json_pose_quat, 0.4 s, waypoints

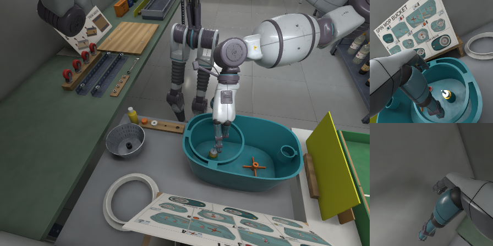R 727 -32 779, 68 60 -43, 70 -71 11, 119, tips 21 -14 152, 30 130 154, 6 130 155. L 567 326 210, 2 0 -100, -93 -37 -1, 86, tips 21 14 152, 22 -130 152, 8 -55 93. Camera 973 385 749, -57 -26 -78, -38 92 -2
{"right": {"position": [0.727, -0.032, 0.779], "rotation": [0.157, -0.771, -0.347, -0.509], "gripper": 0.119, "thumb": [0.021, -0.014, 0.152], "index": [0.030, 0.130, 0.154], "middle": [0.006, 0.130, 0.155]}, "left": {"position": [0.567, 0.326, 0.210], "rotation": [0.003, -0.828, 0.560, -0.009], "gripper": 0.086, "thumb": [0.021, 0.014, 0.152], "index": [0.022, -0.130, 0.152], "middle": [0.008, -0.055, 0.093]}}

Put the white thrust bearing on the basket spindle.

{"left": {"position": [0.565, 0.316, 0.214], "rotation": [0.003, -0.782, 0.624, -0.009], "gripper": 0.066, "thumb": [0.021, 0.000, 0.154], "index": [0.022, -0.114, 0.155], "middle": [0.008, -0.054, 0.094]}}
